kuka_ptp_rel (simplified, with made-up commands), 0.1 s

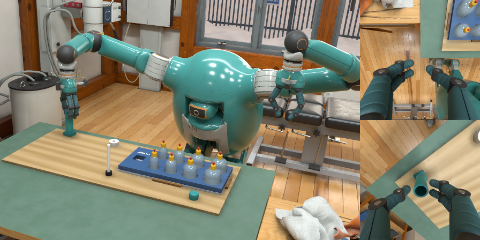R joints 131 119 -97 113 103 -90 -40, 398 -474 103, 0 0 -100, 50 87 0, 38, tips 0 -28 145, 12 27 147, -12 27 147. L joints 146 111 -77 127 -55 110 -38, 331 338 243, 0 0 -100, 0 -100 0, 24, tips 0 21 145, 12 -20 146, -12 -20 146. Torso joints 337. Base. Camera 1638 483 690, -87 -34 -36, -39 92 6

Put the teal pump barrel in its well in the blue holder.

R: PTP_REL {A1 -0.44, A2 -0.03, A3 -0.33, A4 0.15, A5 -0.21, A6 0.76, A7 0.01}
R: GRIP(38.3)
L: GRIP(23.6)
